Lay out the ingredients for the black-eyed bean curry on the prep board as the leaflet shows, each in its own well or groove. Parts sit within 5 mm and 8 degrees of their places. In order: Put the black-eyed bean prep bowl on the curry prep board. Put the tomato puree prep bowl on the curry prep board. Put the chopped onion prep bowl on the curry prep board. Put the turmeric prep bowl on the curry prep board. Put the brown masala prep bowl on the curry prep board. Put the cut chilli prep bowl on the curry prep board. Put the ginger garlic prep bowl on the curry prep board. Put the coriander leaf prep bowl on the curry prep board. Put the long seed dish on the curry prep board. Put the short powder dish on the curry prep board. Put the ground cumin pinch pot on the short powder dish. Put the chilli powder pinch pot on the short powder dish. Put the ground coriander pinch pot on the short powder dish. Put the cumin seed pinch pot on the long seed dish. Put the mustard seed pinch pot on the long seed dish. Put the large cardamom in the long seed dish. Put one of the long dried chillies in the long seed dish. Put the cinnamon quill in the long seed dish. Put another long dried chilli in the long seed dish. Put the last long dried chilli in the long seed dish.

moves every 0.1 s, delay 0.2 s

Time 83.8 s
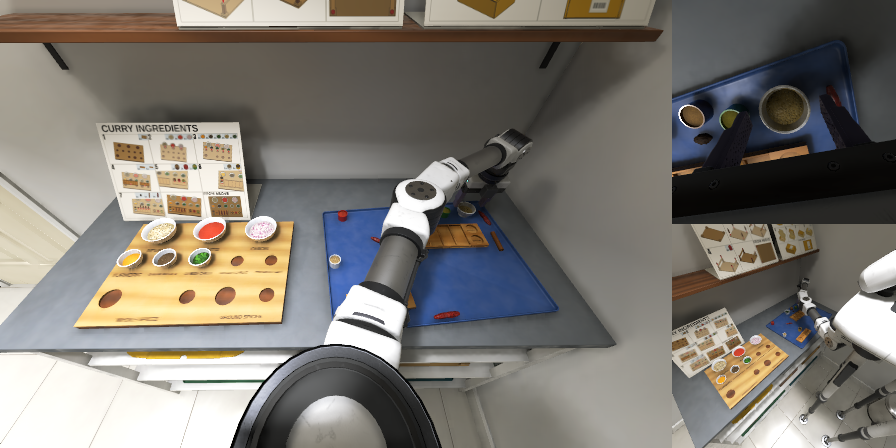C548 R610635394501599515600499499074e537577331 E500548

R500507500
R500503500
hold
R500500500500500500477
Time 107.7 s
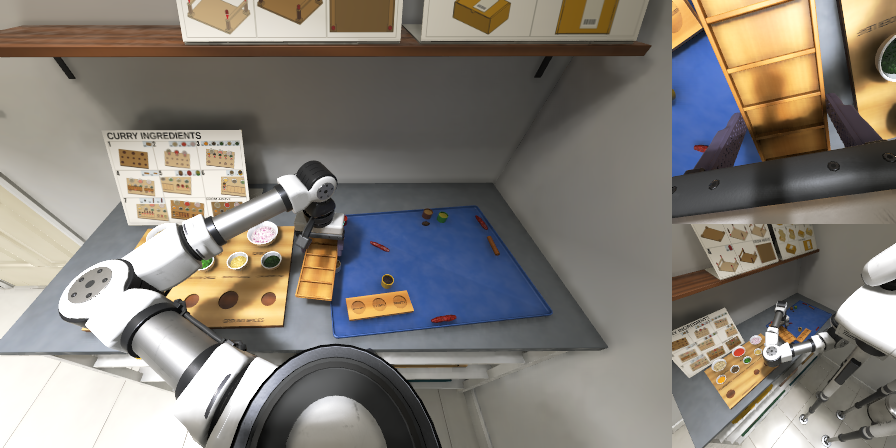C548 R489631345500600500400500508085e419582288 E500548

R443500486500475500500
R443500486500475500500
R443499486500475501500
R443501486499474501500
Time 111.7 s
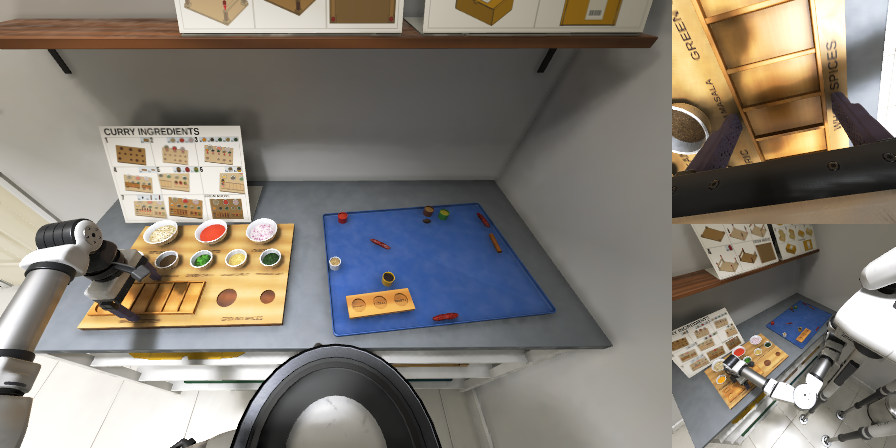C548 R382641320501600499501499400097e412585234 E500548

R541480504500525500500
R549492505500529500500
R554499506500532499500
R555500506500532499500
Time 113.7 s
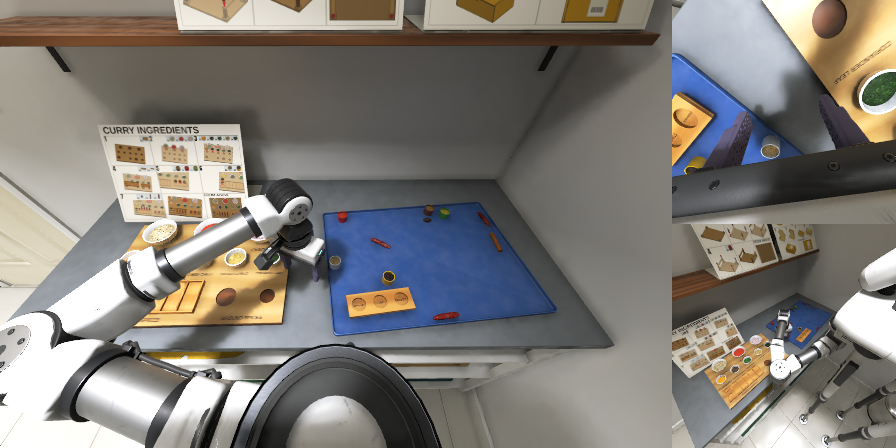C548 R484630328499600499413500549072e413580272 E500548

R554503487500532499500
R554504484500532500500
R552504483500530500500e533504549
R547504484500528499500e534505544
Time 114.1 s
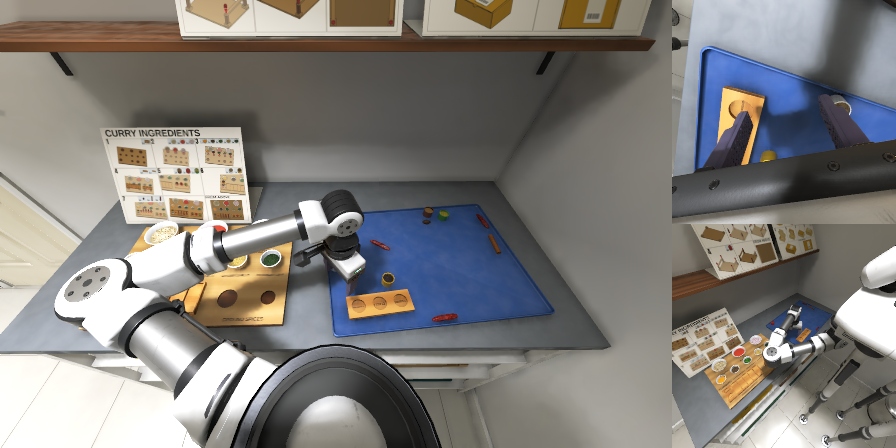C548 R506633323500600500444500583072e422581293 E500548

R537503487500522499500
R525502491500515499500
R513499495500507499500
hold
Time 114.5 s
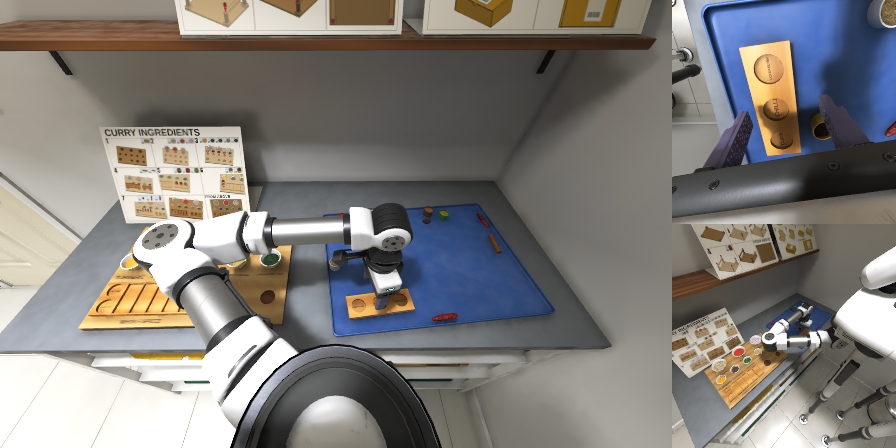C548 R525633317499600500481500598072e435581311 E500548

hold
hold
R500508499
R499516498
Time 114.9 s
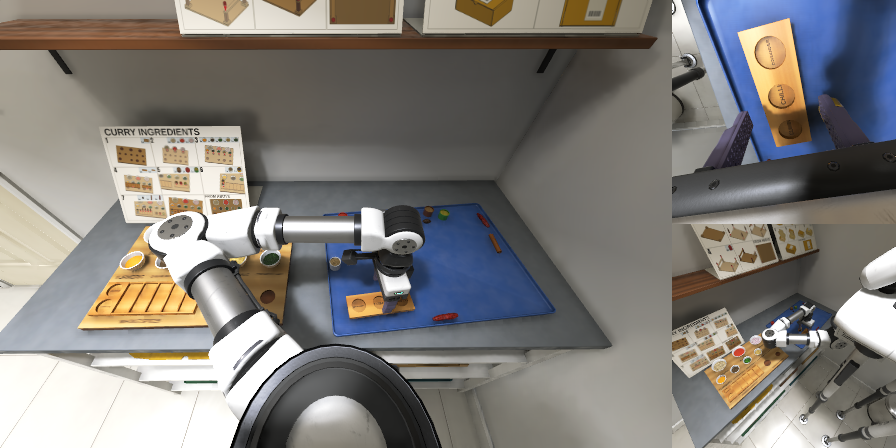C548 R528633315500600500487500599072e438581314 E500548

R499522498
R499525499
R500523499
R500517499
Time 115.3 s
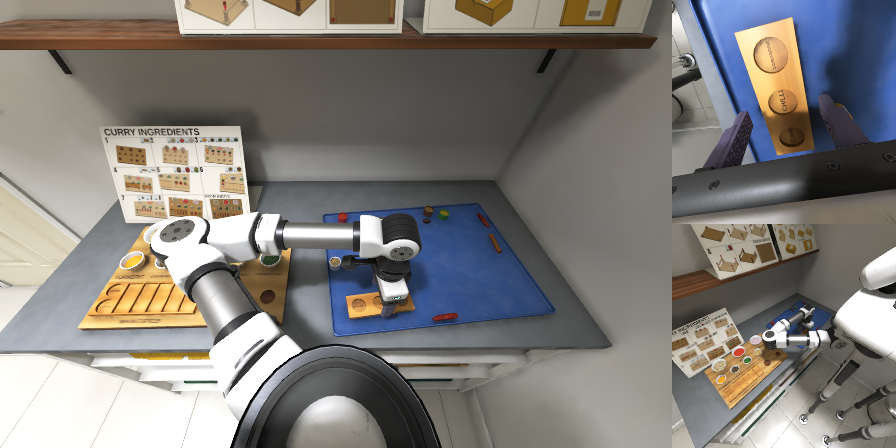C548 R528639315500600500487500599072e437584313 E500548

R500509500
hold
hold
R500500500500500501478
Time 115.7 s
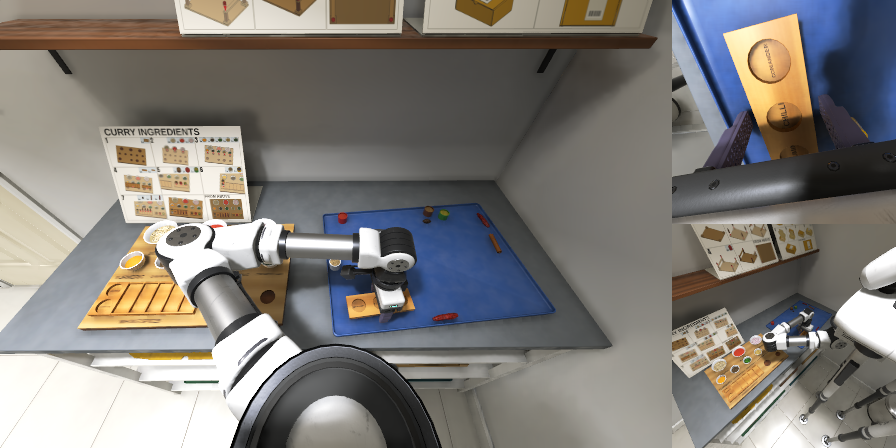C548 R528646315500600500487500599072e437587313 E500548

hold
hold
hold
hold
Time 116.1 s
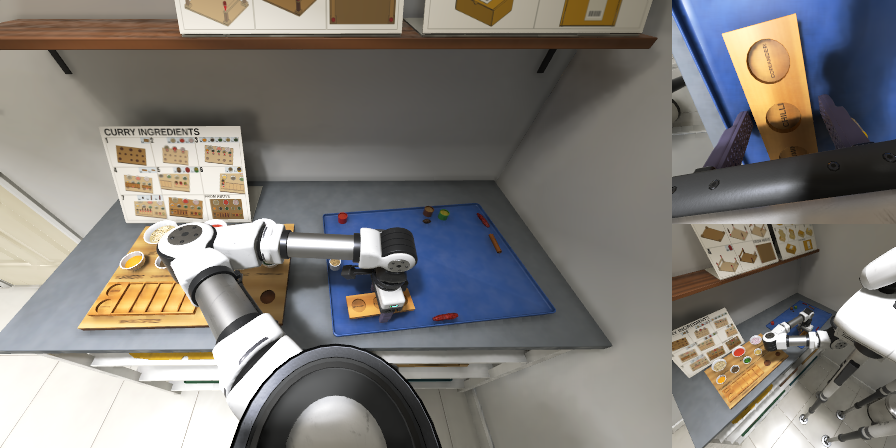C548 R528646315500600500487500599072e438587313 E500548

hold
hold
R500500500500500500492
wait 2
R500490500
R499478500e498493500
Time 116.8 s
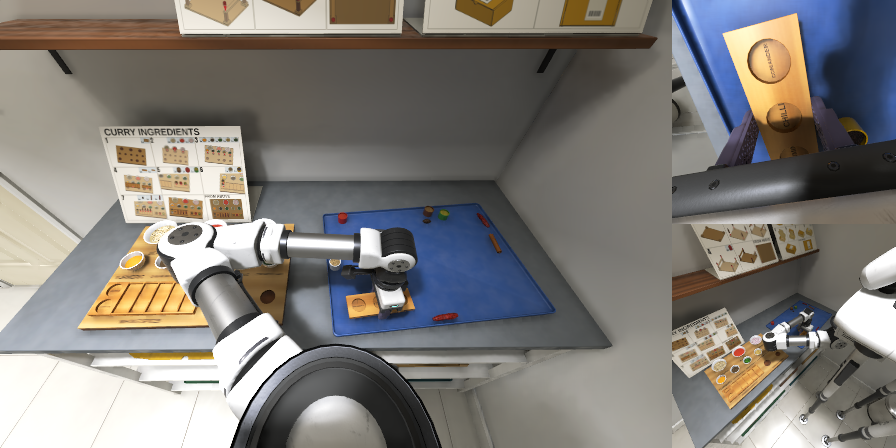C548 R528646315500600500487500599055e438587313 E500548

R498464501500498499500
R495457504500494499500
R485464510500484500500
R476478516500475501500
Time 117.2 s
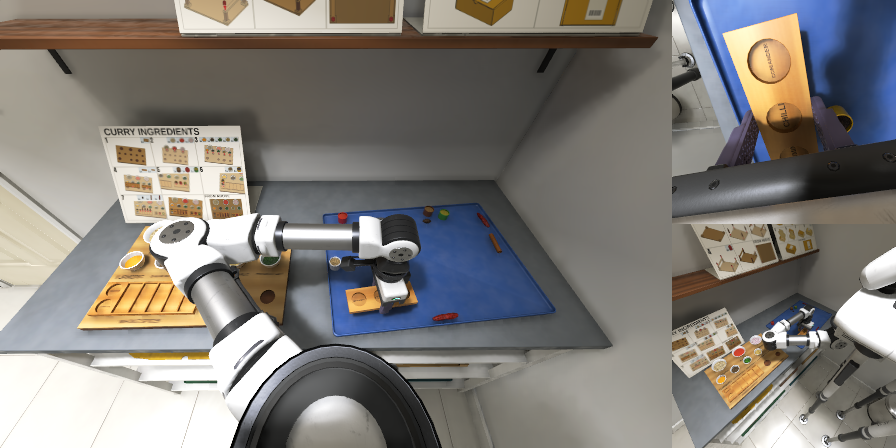C548 R527635315501600500485500599055e437583313 E500548

R470490520500469500500
R469496520500468500500
R469500518500468500500
R469500516500468501500e483502475
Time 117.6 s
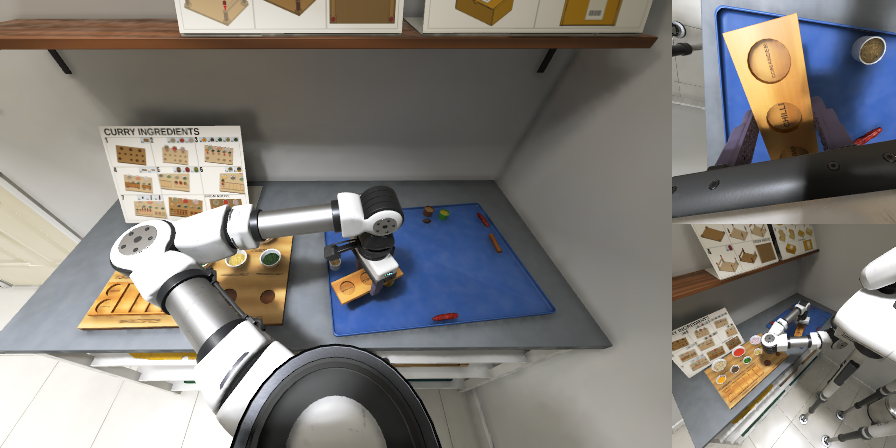C548 R518627322500600500451500587055e430577306 E500548

R469500512500468501500
R469500509500468500500
R469501505500468500500
R469500502500468500500
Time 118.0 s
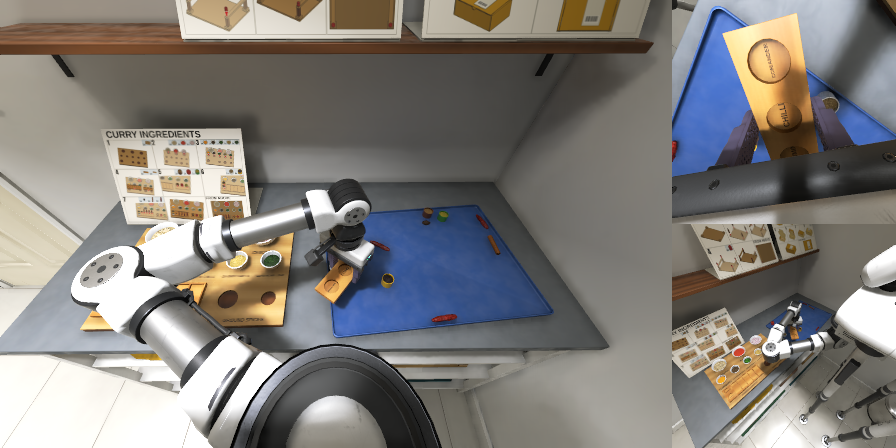C548 R505629328500600500417500556055e423580295 E500548

R469500498500468501500
R469499495500468501500
R469499493500468501500
R468500493500468500500
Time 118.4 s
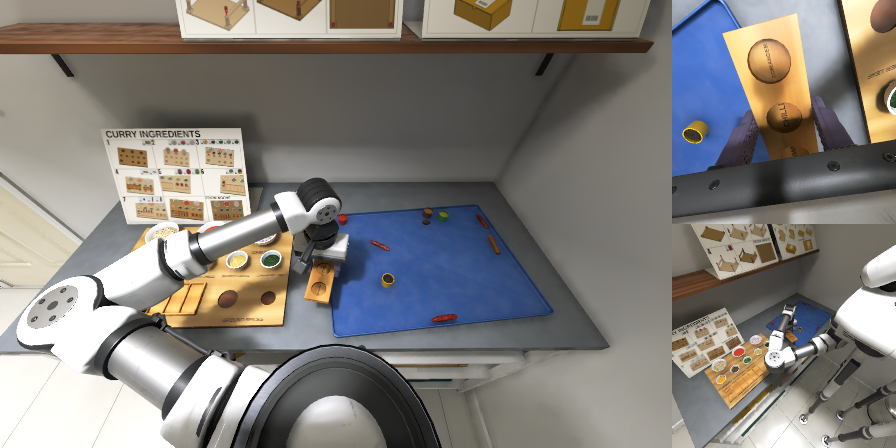C548 R492629328500600500401500512055e416580282 E500548

R468500493500468500500
R468500493500468500500
R469501493500468500500e495503467
R469502493500468500500e496504468
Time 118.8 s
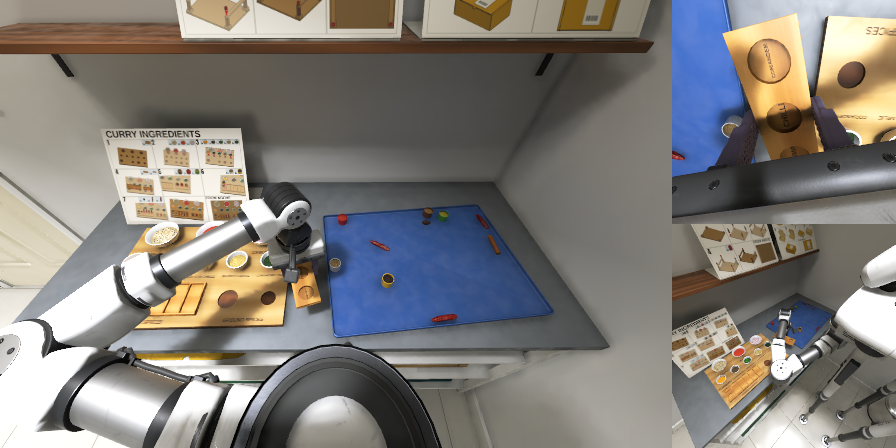C548 R479629326500600500406500466055e412579267 E500548

R469502493499468500500e497502470
R468502494499468500500
R468502494500468501500
R469504494500468501500
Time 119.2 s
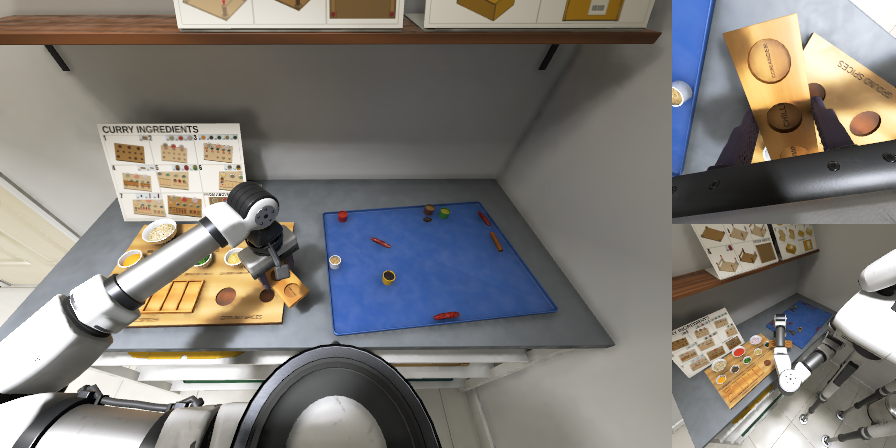C548 R466626323501600499431500427055e410576254 E500548

R469504495500469500500
R469505496500469500500e502504477
R471510496500471501500e502507481
R475516496500474501500
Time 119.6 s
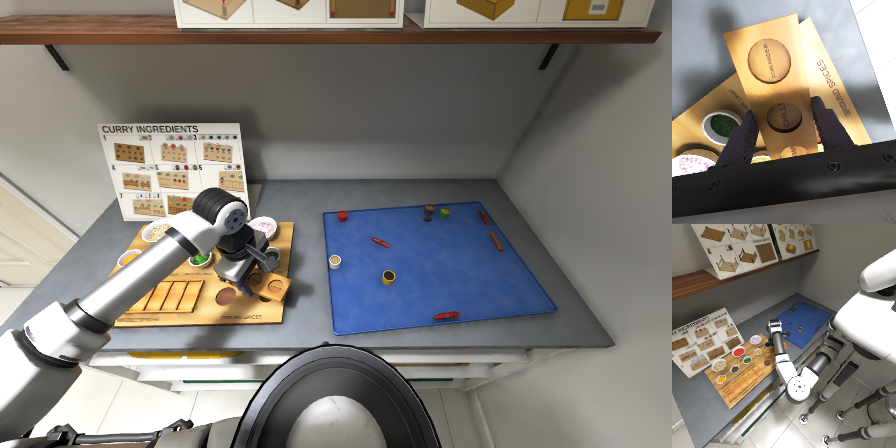C548 R453628321501600500471500404055e410576242 E500548

R485520497500484500500
R494518499500494500500
R499512500
hold
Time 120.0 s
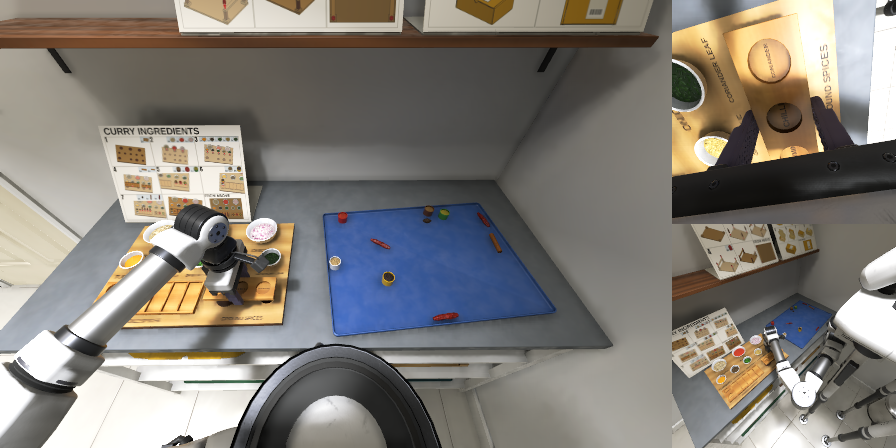C548 R445636320501600500501500400055e411581236 E500548

hold
hold
R502507499
R504514499
R503516500
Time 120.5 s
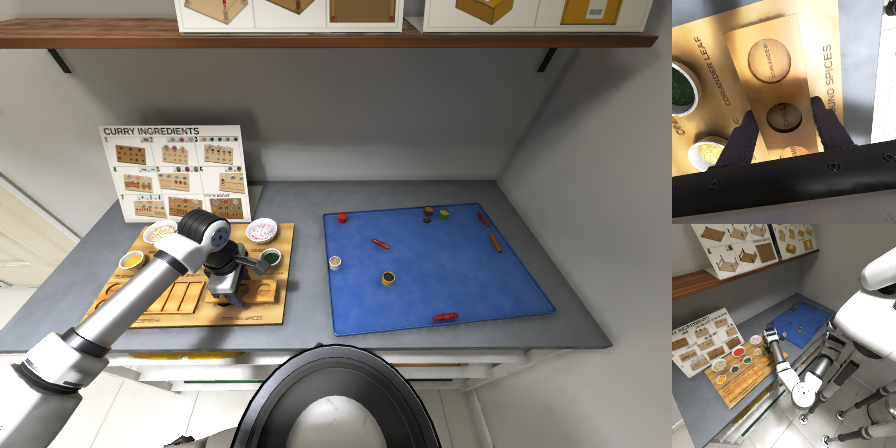C548 R444638320501600500501500400055e411582236 E500548

R501512500
R500506500500499500500
hold
R500501500
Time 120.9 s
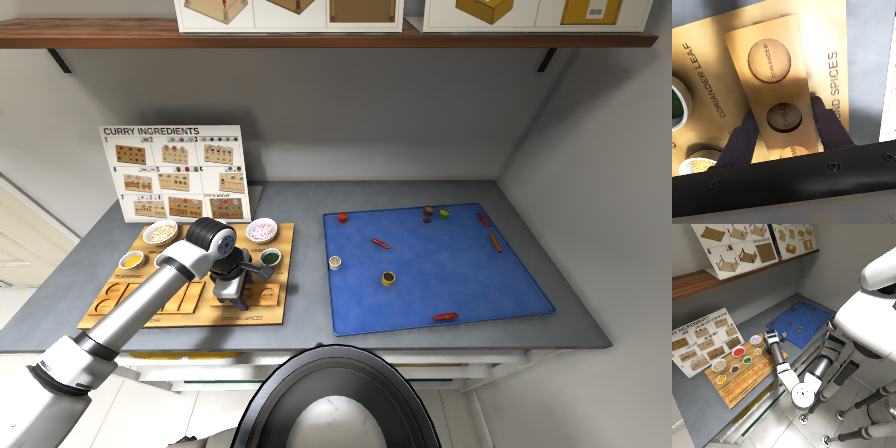C548 R445643320501600500501500400055e411585236 E500548

hold
R500501500500500500511
hold
hold
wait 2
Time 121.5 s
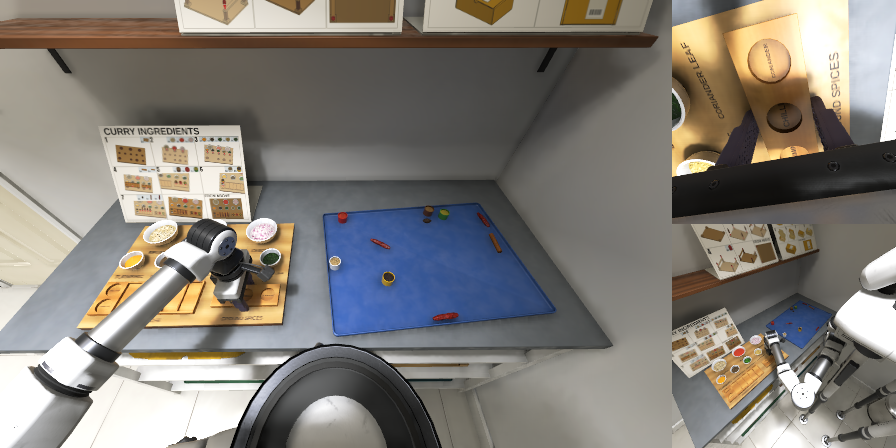C548 R445644320501600500502500400059e411585236 E500548

hold
R500490500
R502479501499501500479
R511468507500506500500
R523465514500513500500
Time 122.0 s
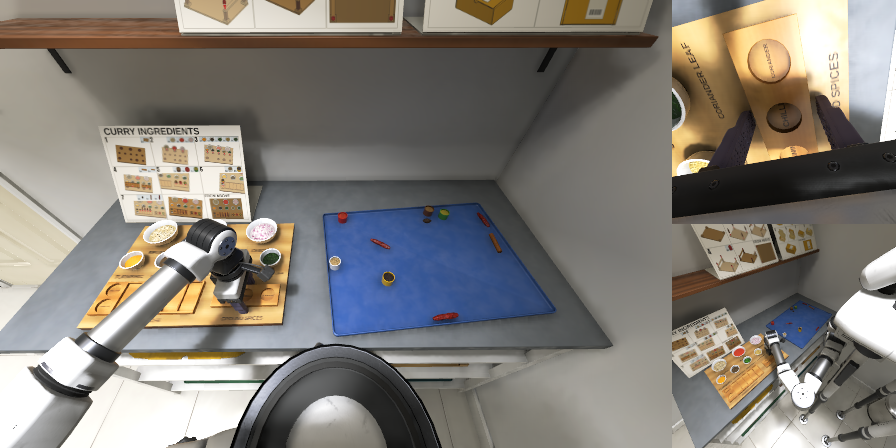C548 R445642320501600500502500400066e411585235 E500548

R536476522500521500500
R545490527500526500500e499496554
R551498529500528500500e503502559
R551500529500528500500
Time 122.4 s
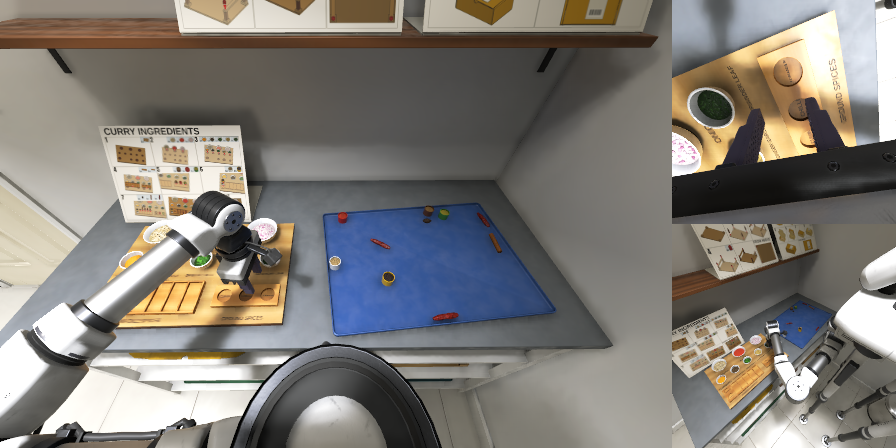C548 R454630325500600500485500401045e410578246 E500548

R551500529500528500500
R551502529500528499500
R551500530500528499500
R550500530500528500500
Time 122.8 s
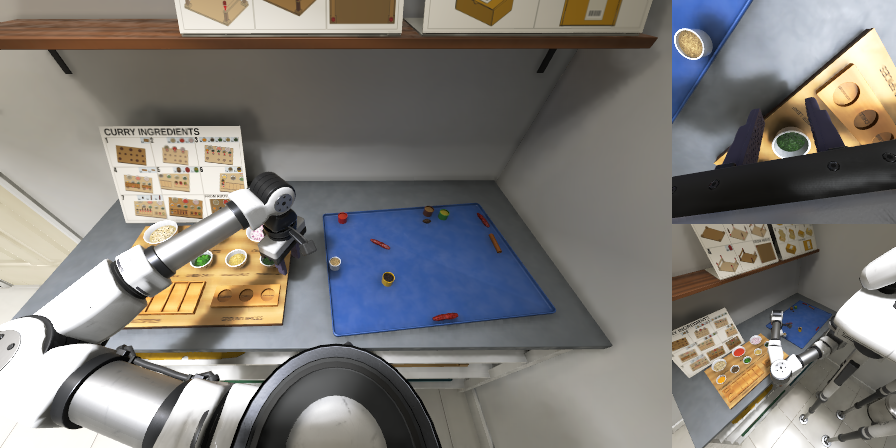C548 R475630337500600500447499415045e413578271 E500548

R551500529500528500500
R551500529501528500500
R550500529501528499500e535503548
R550500529500529499500
